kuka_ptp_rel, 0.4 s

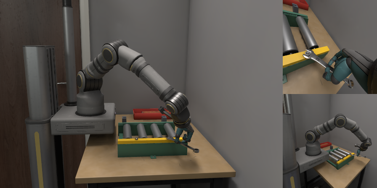R joints 58 51 20 81 20 52 -81, 450 -253 75, -21 12 -97, 88 46 -14, 3, tips 15 27 91, 15 47 92, 6 38 54. Torso joints 579. Base. Camera 204 -1097 465, 9 97 -21, 100 -9 1

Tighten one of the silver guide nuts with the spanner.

PTP_REL {A1 -5.93, A2 -8.29, A3 -9.51, A4 10.37, A5 1.35, A6 -9.67, A7 22.56}
GRIP(0.5)
SET_thumb({thumb_x -0.7, thumb_y -1.6, thumb_z 0.8})
SET_index({index_x 0.0, index_y 1.1, index_z -0.1})
